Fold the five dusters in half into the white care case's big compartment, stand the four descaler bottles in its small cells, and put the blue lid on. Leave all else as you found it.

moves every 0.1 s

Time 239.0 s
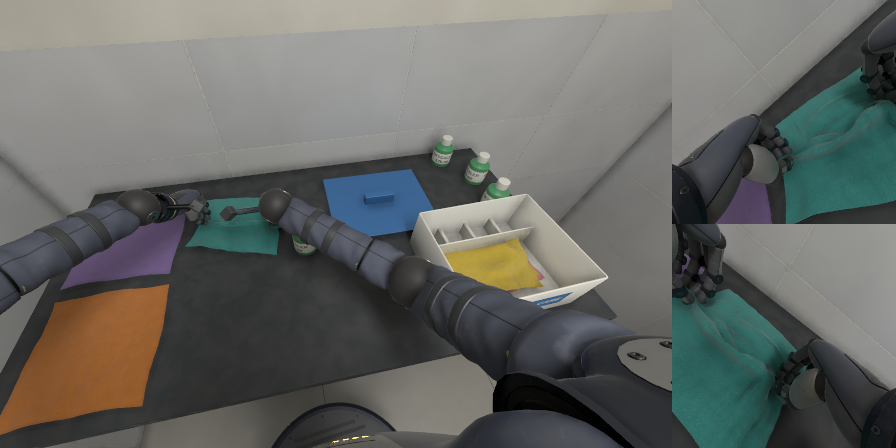C550 R454648377491599510476488596000t516541622i521556625m504557624r487554622l472556609e534608307 L408643373505599511501511401001t515459623i520444625m504441624r488446622l472444609e382574271 E485550

Rt501505499i500495498m500499500
R501503500r500499500l501499500
R501501500i500494498m500499500r500499500
R501499501t500505498l500499500
R501497501m500499500r500499500
R500495501t500506498l500499500
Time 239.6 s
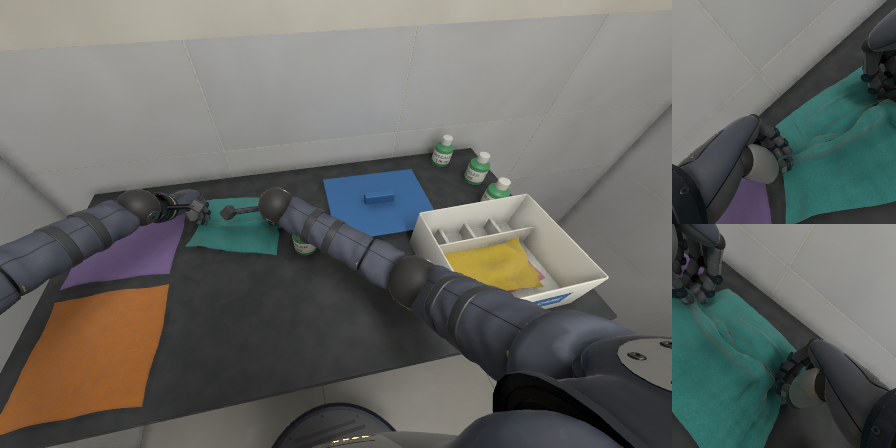C550 R454647377491599509476489596000t516542622i521555625m504555624r487553622l472554609e534608306 L408643373505599511501511401001t515459623i520444625m504441624r488446622l472444609e382574271 E485550

R500493500
R500492500i499494498m500499500r500499500
R501492500
R500495500
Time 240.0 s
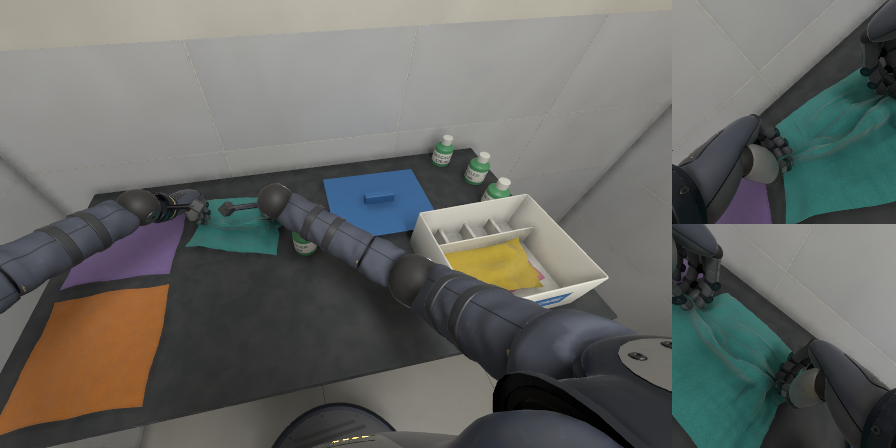C550 R454644377491599510476489596000t515542622i521555625m504555624r487552622l473553609e534608307 L408643373505599511501511401001t515459623i520444625m504441624r488446622l472444609e382574271 E485550

hold
Ri500493498l500499500
hold
L500501500
Rt501507498m500499500r500499500 L500505500
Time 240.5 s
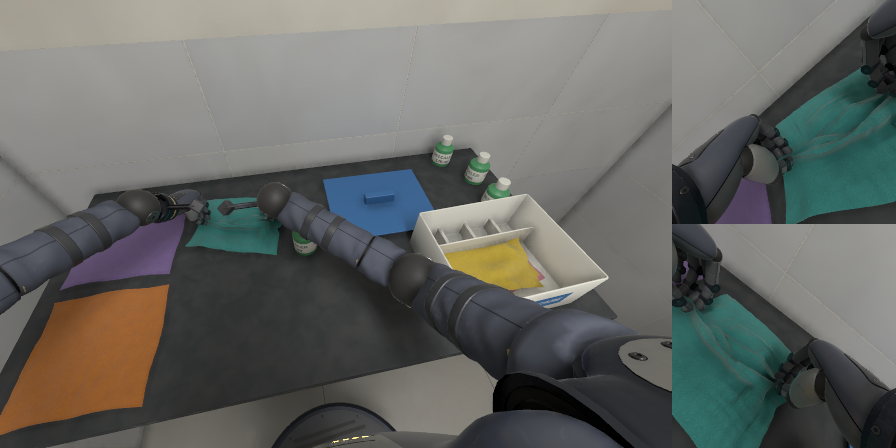C550 R454644377491599510476489596000t515541622i521555625m504554624r487551622l472553609e534608307 L408644373505599511501511401001t515459623i520444625m504441624r488446622l472444609e382574271 E485550

L500509500
L500510500
Ri499493498m500499500l500499500 L500508499
Rt501507497r500499500 L501506500
